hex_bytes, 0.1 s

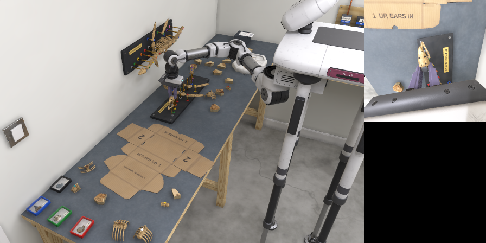R -60 918 1467, 1 100 0, -92 1 38, 16. Base. Camera 1062, -1 60 80, 100 1 0

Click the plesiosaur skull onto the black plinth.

801807854800800800FFF800800800
